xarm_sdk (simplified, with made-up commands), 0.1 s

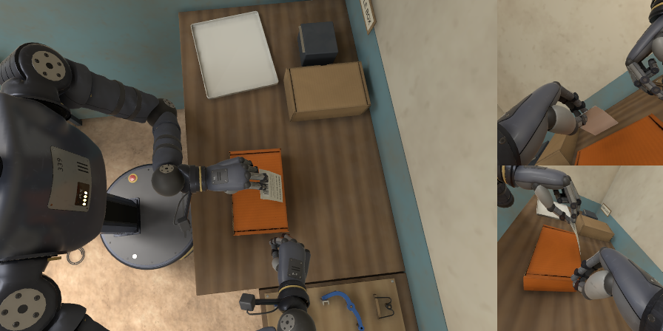R 542 -187 139, -17 26 -95, 41 90 17, 0, tips 15 42 124, 24 50 125, 6 50 125, -10 42 60, -21 40 55. L 520 -34 194, 71 -2 -71, -70 3 -71, 0, tips 15 -42 123, 23 -52 124, 5 -53 124, -10 -43 56, -22 -42 51. Base. Camera 474 -149 902, 3 23 -97, 99 -12 0
right.set_servo_cartesian([542.2, -187.4, 139.0, 170.0, -15.1, 157.9])
right.set_gripper_position(0)
right.move_thumb(15.2, 41.7, 123.6)
right.move_index(24.1, 50.3, 125.1)
right.move_middle(6.2, 49.8, 125.2)
right.move_ring(-9.5, 41.6, 60.1)
right.move_little(-21.4, 40.5, 55.1)
left.set_servo_cartesian([520.0, -34.4, 194.3, -134.8, 0.3, -92.1])
left.set_gripper_position(0)
left.move_thumb(15.1, -41.5, 123.2)
left.move_index(23.3, -52.5, 124.2)
left.move_middle(5.4, -53.0, 124.2)
left.move_ring(-10.1, -42.8, 56.1)
left.move_little(-22.0, -42.1, 50.9)
base.move(0.0, 0.0, 0.0)

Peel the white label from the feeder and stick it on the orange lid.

right.set_servo_cartesian([542.2, -187.2, 139.2, 170.0, -15.1, 157.9])
right.set_gripper_position(3)
right.move_thumb(15.3, 44.9, 122.9)
right.move_index(23.1, 48.9, 125.0)
right.move_middle(6.1, 47.9, 124.0)
right.move_ring(-9.6, 41.7, 60.0)
right.move_little(-21.2, 40.5, 55.3)
left.set_servo_cartesian([517.5, -33.4, 177.6, -134.9, 0.3, -90.3])
left.move_thumb(16.5, -50.3, 120.1)
left.move_index(21.8, -46.9, 122.3)
left.move_middle(5.3, -49.0, 122.2)
left.move_ring(-10.6, -42.2, 56.7)
left.move_little(-21.3, -41.3, 51.4)
